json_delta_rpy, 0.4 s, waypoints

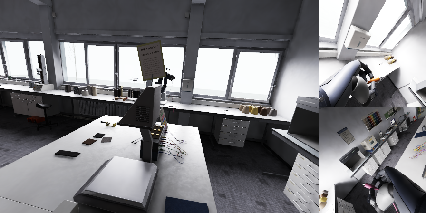R 387 -371 673, 82 43 -38, 43 -90 -10, 2, tips 18 34 106, 19 57 108, 7 44 64, -10 43 57, -22 41 52. L 388 373 673, 82 -43 -38, -42 -90 10, 2, tips 18 -34 106, 19 -56 108, 7 -45 63, -10 -43 56, -22 -42 51. Base. Camera 423 -2628 761, -11 96 -25, 99 13 7

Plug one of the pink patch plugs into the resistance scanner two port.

{"right": {"position": {"x": 1.0, "y": -0.8, "z": -0.4}, "rotation": {"roll": -0.4, "pitch": 0.6, "yaw": 0.0}, "grip": 0.00, "thumb": {"thumb_x": 0.5, "thumb_y": 4.4, "thumb_z": -1.6}, "index": {"index_x": 0.1, "index_y": -4.3, "index_z": -2.9}, "middle": {"middle_x": 0.0, "middle_y": 0.0, "middle_z": 0.1}, "ring": {"ring_x": -0.3, "ring_y": -0.3, "ring_z": -0.7}, "little": {"little_x": 0.3, "little_y": 0.0, "little_z": 0.2}}, "left": {"position": {"x": 0.7, "y": -0.4, "z": -0.5}, "rotation": {"roll": 0.0, "pitch": 0.1, "yaw": 0.0}, "grip": 0.00, "thumb": {"thumb_x": 0.9, "thumb_y": -4.0, "thumb_z": -1.8}, "index": {"index_x": -0.1, "index_y": 4.2, "index_z": -1.6}, "middle": {"middle_x": 0.0, "middle_y": 0.0, "middle_z": 0.1}, "ring": {"ring_x": -0.1, "ring_y": -0.1, "ring_z": -0.2}, "little": {"little_x": 0.1, "little_y": 0.6, "little_z": 0.2}}, "base": {"forward": 108.6, "left": -4.7, "turn_left": -5.0}}
